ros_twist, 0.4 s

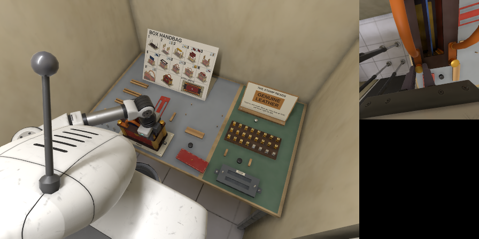R 510 151 145, 0 0 -100, 100 4 0, 18. Base. Camera 155 -202 1007, 47 27 -84, 44 -89 -4

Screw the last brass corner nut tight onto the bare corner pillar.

twist: {linear: {x: -0.001, y: 0.000, z: 0.000}, angular: {x: 0.00, y: 0.00, z: -1.97}}
gripper: {position: 0.000}
cmd_vel: {linear: {x: 0.000, y: 0.000}, angular: {z: 0.000}}
